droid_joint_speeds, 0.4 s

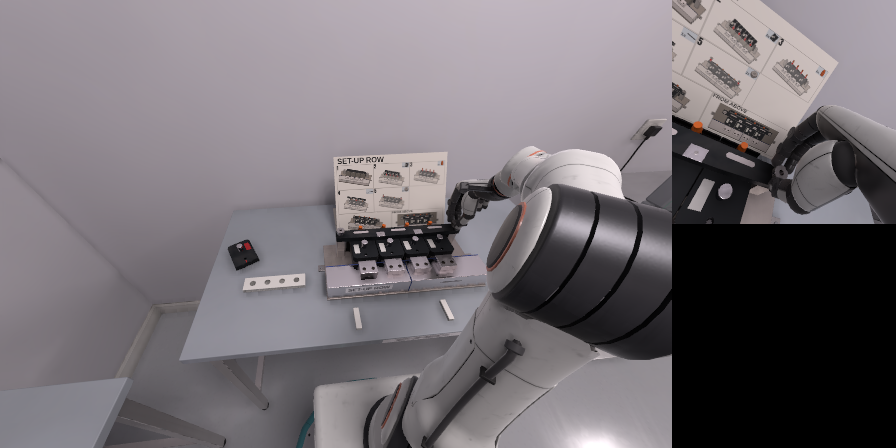R joints 41 5 105 16 47 -59, 550 -307 954, 0 1 -100, 98 -18 0, 15, tips 22 48 176, 34 84 177, 9 85 178, -14 60 80, -31 60 72. Torso joints 383. Base. Head -6 42. Camera 24 147 1457, 74 -8 -67, -10 -99 0

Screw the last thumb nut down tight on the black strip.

[-0.23, -0.12, 0.14, -0.94, -0.33, 1.84, 1.00, 0.000, 0.000, 0.000, 0.000, 0.000, 0.000, 0.000, 0.000, 0.000, 0.000, 0.000, 0.000, 0.000, 0.000, 0.000, 0.000, 0.000, 0.000, 0.000, 0.00, 0.00]
